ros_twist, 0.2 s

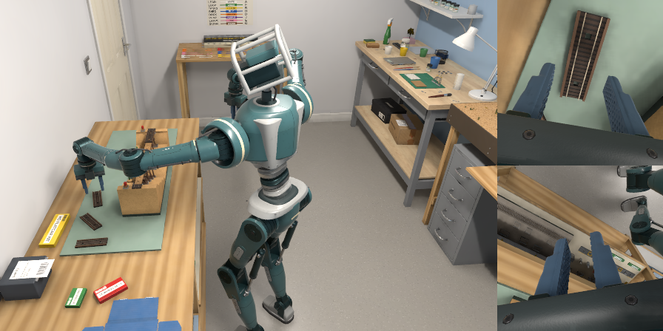R 361 -200 203, -1 0 -100, -100 1 1, 22. L 554 482 66, 2 -1 -100, -49 -87 0, 52. Base. Camera -805 1106 1047, 54 -65 -54, -77 -64 0

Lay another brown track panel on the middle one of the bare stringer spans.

right_twist: {linear: {x: 0.000, y: 0.000, z: 0.000}, angular: {x: 0.00, y: 0.00, z: 0.00}}
right_gripper: {position: 0.022}
left_twist: {linear: {x: 0.000, y: 0.002, z: -0.047}, angular: {x: 0.00, y: 0.00, z: 0.00}}
left_gripper: {position: 0.052}
cmd_vel: {linear: {x: 0.000, y: 0.000}, angular: {z: 0.00}}
